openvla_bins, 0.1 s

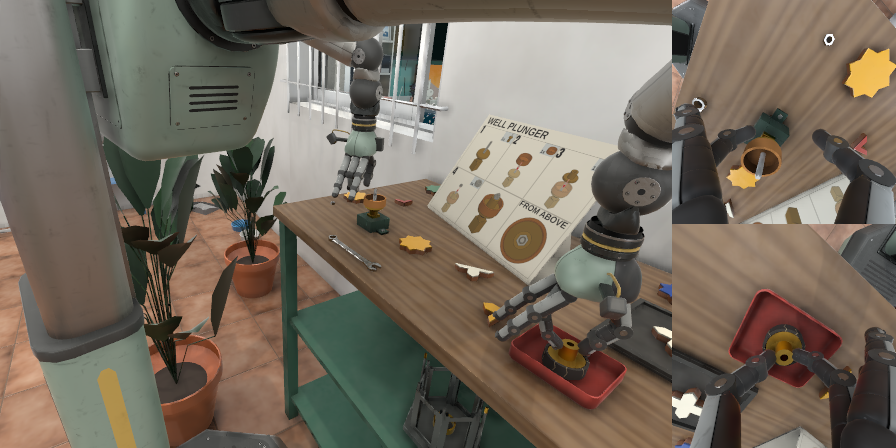R 329 165 521, -3 91 42, -94 -16 29, 16, tips 0 -18 144, 23 92 138, 0 16 146, -23 93 137. L 63 -97 970, -3 91 41, 47 -35 81, 63, tips 0 41 140, 23 -95 135, 0 -39 141, -23 -99 133. Base. Camera 401, 4 -91 -41

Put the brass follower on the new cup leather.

128 122 124 128 128 128 3 128 128 128 128 127 129 128 128 128 128 126 129 115 121 145 129 99 116 128 128 128 128 128 127 128 128 128 128 128 128 128 128 128 128
